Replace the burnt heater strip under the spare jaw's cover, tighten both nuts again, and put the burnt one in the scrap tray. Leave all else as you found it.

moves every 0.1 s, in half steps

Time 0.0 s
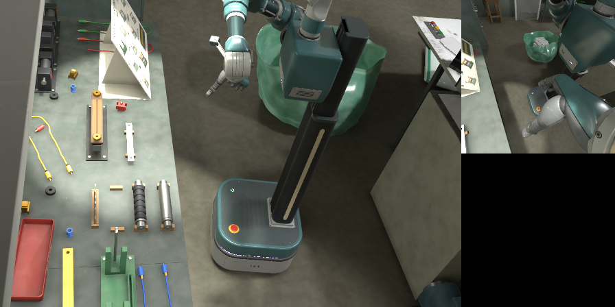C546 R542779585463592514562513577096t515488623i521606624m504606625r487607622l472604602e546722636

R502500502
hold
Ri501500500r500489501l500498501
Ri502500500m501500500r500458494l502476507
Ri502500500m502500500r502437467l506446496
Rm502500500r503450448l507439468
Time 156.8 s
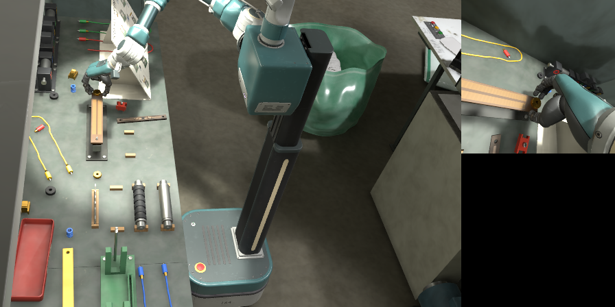C546 R440826612501600500401501515034t515522624i524571625m506571625r490540566l479539559e497739678

R500498500498472502500
hold
hold
hold
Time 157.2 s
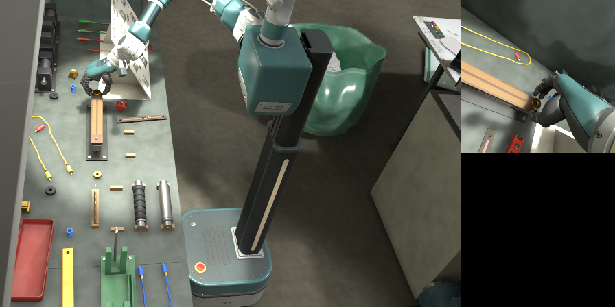C546 R440825612500600500400500494034t515522624i524571625m506571625r490540566l479539559e499740680

R502500502
hold
R502502502
hold
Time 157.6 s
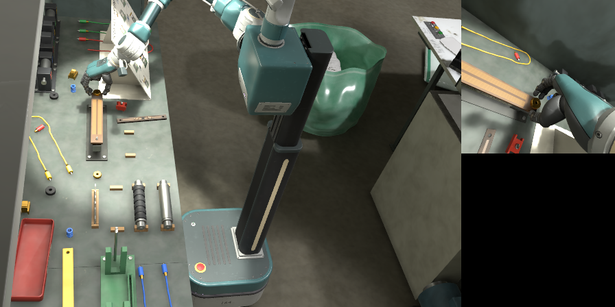C546 R440826613500600500400500494034t515522624i524571625m506571625r490540566l479539559e500740680

hold
hold
Rt500502500i500497500m500497500
Rt500504500i500495500m500495500
R502498498t500504500i500495500m500495500
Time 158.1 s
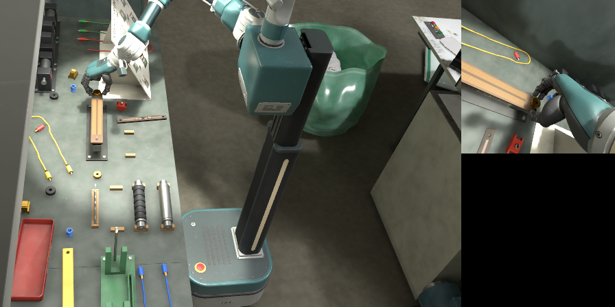C546 R440826613500600500400500494029t515524624i524568625m506568625r490540566l479539559e500740681

Rt500504500i500495500m500495500
Rt500503500i500495500m500495500
R504498497t500503500i500495500m500495500
Rt500504500i499500500m500497500
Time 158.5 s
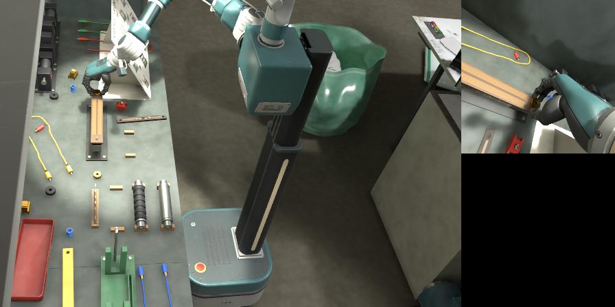C546 R440826613500600500400499494020t515528624i524564626m506563626r490540566l479539559e500740680

Rt500503499i499497499m500498499
Rt501509498i499493498m500495498r500500498l500500498
Rt501514496i499489497m500492496r500500497
R504498497500504500500t501515496m500491496r500500497l501500497
R504498497500522500500t501516495i498490497m500491496r500500497
R504498497500546500500r500500497l501501498
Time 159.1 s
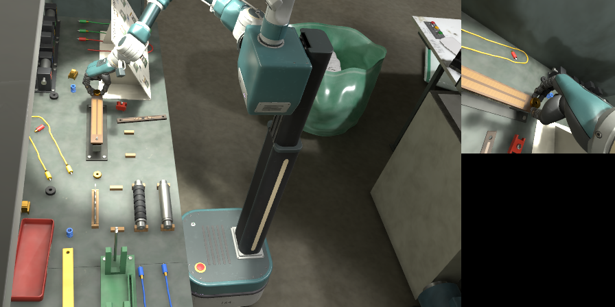C546 R440826613500600500400500504018t515530624i525563626m507563625r490540562l479539556e499740680

R501498496502576500500m499491496r500500497l500500498
R501498496502600500500t502515495r500500497l500500498e444510430
R499498496502612502500
R500496498502616502500r500501497l500501498
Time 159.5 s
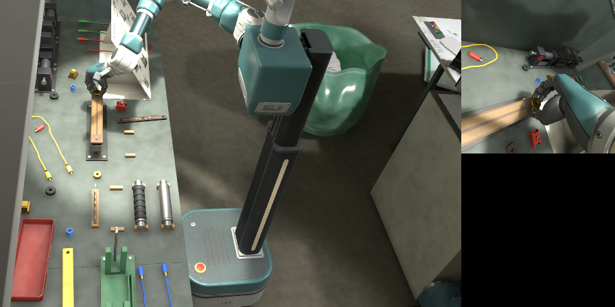C546 R440826612500600500425500566018t514530624i524562625m506562625r490540559l479539554e489743667

R500496498500616502500
R500498498500616502500
R500498498502614500500t504516495r500501499l500501498e471522432
R502498498502614500500e473502429
